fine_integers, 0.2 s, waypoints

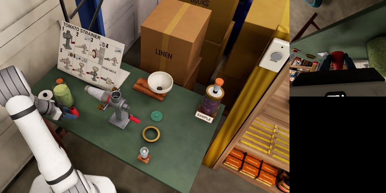R 463 148 88, 30 -58 -75, 73 65 -21, 42. Camera -137 -260 1111, 59 4 -81, 9 -100 2
46336,14774,8758,9396,23487,-6184,4238

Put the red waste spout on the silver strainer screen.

47118,14603,11582,6791,25496,-6957,2967
